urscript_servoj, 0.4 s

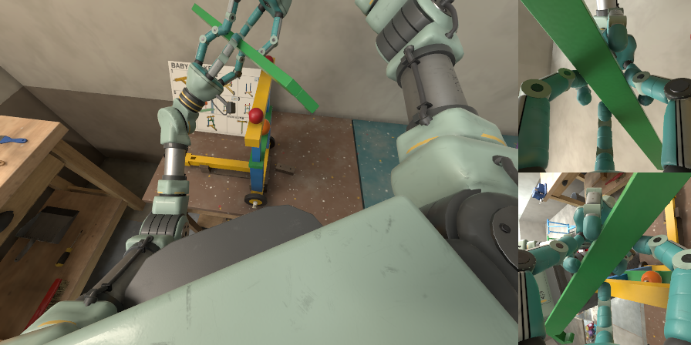R joints 94 38 -73 61 -83 116 -106, 562 -167 513, -19 78 -60, 8 -60 -80, 71, tips 0 -43 146, 38 22 146, -38 22 146. L joints 36 -11 -19 81 133 -53 -69, 558 -149 517, 18 -78 60, 8 -60 -80, 43, tips 0 33 147, 24 -14 146, -24 -13 146. Torso joints 482. Base. Camera 91 -27 741, 48 -19 -86, -37 -93 0
servoj([1.6332, 0.6679, -1.2717, 1.0665, -1.4534, 2.0217, -1.8449]) # right
rq_move(128) # right
set_thumb([0.000, -0.043, 0.146]) # right
set_index([0.038, 0.022, 0.146]) # right
set_middle([-0.038, 0.022, 0.146]) # right
servoj([0.6217, -0.1899, -0.3389, 1.4165, 2.3220, -0.9220, -1.1963]) # left
rq_move(178) # left
set_thumb([0.000, 0.033, 0.147]) # left
set_index([0.024, -0.014, 0.146]) # left
set_middle([-0.024, -0.013, 0.146]) # left
set_torso([0.482])
set_base([0.000, 0.000, 0.0000])

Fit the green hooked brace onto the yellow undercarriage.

servoj([1.6326, 0.6681, -1.2719, 1.0673, -1.4537, 2.0209, -1.8443]) # right
rq_move(129) # right
set_index([0.037, 0.022, 0.147]) # right
set_middle([-0.037, 0.021, 0.146]) # right
servoj([0.6227, -0.1905, -0.3389, 1.4174, 2.3220, -0.9209, -1.1959]) # left
rq_move(205) # left
set_thumb([0.000, 0.023, 0.144]) # left
set_index([0.023, -0.008, 0.145]) # left
set_middle([-0.023, -0.008, 0.145]) # left
set_base([0.000, 0.000, 0.0004])
